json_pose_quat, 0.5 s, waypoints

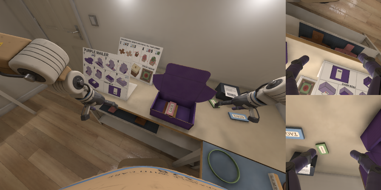R 383 -443 938, 37 -5 -93, 17 99 1, 70, tips 0 -44 146, 0 43 147. L 365 192 957, 26 -8 -96, 0 100 -9, 103, tips 0 60 146, 0 -59 147. Base. Head 0 49. Camera 98 -2 1364, 66 0 -75, 0 -100 0
{"right": {"position": [0.383, -0.443, 0.938], "rotation": [0.192, 0.086, 0.978, -0.009], "gripper": 0.070, "thumb": [0.000, -0.044, 0.146], "index": [0.000, 0.043, 0.147]}, "left": {"position": [0.365, 0.192, 0.957], "rotation": [0.130, -0.005, 0.991, -0.043], "gripper": 0.103, "thumb": [0.000, 0.060, 0.146], "index": [0.000, -0.059, 0.147]}, "base": [0.000, 0.000, 0.000], "head": [0.000, 0.851]}

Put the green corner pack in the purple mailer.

{"right": {"position": [0.470, -0.520, 0.879], "rotation": [0.225, -0.002, 0.974, -0.001], "gripper": 0.071, "thumb": [0.000, -0.045, 0.146]}, "left": {"position": [0.366, 0.192, 0.957], "index": [0.000, -0.059, 0.146]}}
